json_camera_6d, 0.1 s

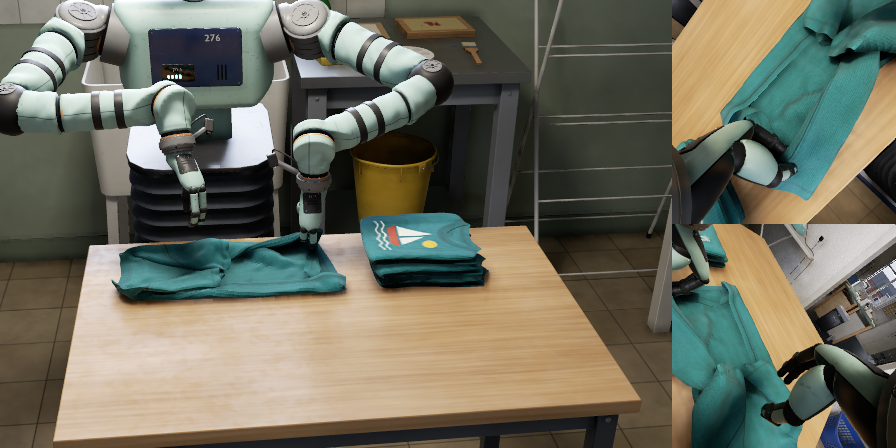R -265 -19 1802, -11 84 53, 45 52 -73, 38, tips 12 14 104, 18 65 105, 3 64 106. L -59 18 1924, -8 46 88, -9 -89 45, 0, tips 13 -36 103, 18 -46 105, 3 -45 104. Base. Camera 941, 2 -89 -46
{"right": {"position": [-0.265, -0.019, 1.802], "rotation": [0.887, -0.151, 0.436, 0.447, 0.516, -0.731], "gripper": 0.038, "thumb": [0.012, 0.014, 0.104], "index": [0.018, 0.065, 0.105], "middle": [0.003, 0.064, 0.106]}, "left": {"position": [-0.059, 0.018, 1.924], "rotation": [-0.993, 0.041, -0.111, -0.087, -0.888, 0.453], "gripper": 0.000, "thumb": [0.013, -0.036, 0.103], "index": [0.018, -0.046, 0.105], "middle": [0.003, -0.045, 0.104]}, "base": [0.000, 0.000, 0.000]}

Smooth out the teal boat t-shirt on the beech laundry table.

{"right": {"position": [-0.254, -0.018, 1.804], "rotation": [0.823, -0.194, 0.534, 0.546, 0.534, -0.646], "gripper": 0.037, "thumb": [0.012, 0.015, 0.104], "index": [0.018, 0.065, 0.105], "middle": [0.003, 0.065, 0.106]}, "left": {"position": [-0.059, 0.018, 1.924], "rotation": [-0.993, 0.040, -0.111, -0.087, -0.887, 0.453], "gripper": 0.000, "thumb": [0.014, -0.046, 0.099], "index": [0.017, -0.038, 0.101], "middle": [0.003, -0.043, 0.103]}, "base": [0.000, 0.000, 0.000]}
